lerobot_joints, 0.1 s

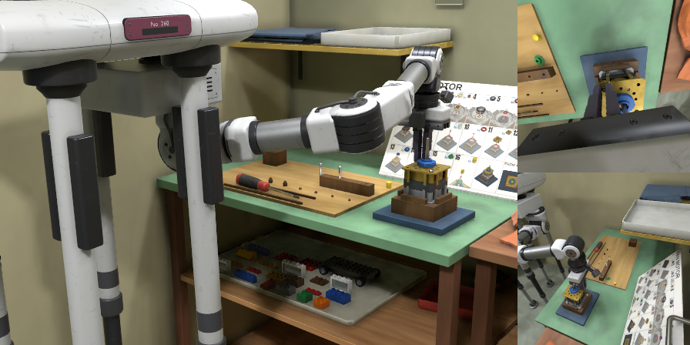R joints 78 98 -77 89 -82 103 -170, 697 -299 919, 0 1 -100, 4 -100 -1, 9. Torso joints 520. Base. Camera -696 -983 1309, 73 62 -27, 64 -77 -2
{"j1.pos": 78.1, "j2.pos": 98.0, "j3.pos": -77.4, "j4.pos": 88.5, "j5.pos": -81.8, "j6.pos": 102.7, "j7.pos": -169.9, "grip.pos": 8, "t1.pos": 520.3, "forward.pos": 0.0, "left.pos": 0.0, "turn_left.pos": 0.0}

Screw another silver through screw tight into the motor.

{"j1.pos": 78.1, "j2.pos": 98.0, "j3.pos": -77.4, "j4.pos": 88.5, "j5.pos": -81.8, "j6.pos": 102.7, "j7.pos": -169.9, "grip.pos": 0, "t1.pos": 520.3, "forward.pos": -0.1, "left.pos": -0.2, "turn_left.pos": 0.0}
